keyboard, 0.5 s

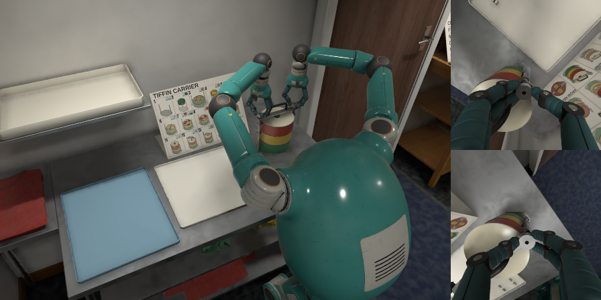R 296 838 1301, 0 100 0, 98 0 -18, 17, tips 0 -18 145, 12 16 146, -12 17 146. L 136 838 1225, 1 100 0, -89 1 46, 17, tips 0 16 145, 12 -17 146, -12 -19 146. Base. Camera 1844, -1 65 76, 100 1 0

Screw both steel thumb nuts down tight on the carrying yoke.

R> d1 w1 e57 x16 thumb 0 2 -1 index 0 -2 0 middle 0 -2 0 L> d2 w1 e57 x15 thumb 0 -1 0 index 0 2 -1 middle 0 2 -1
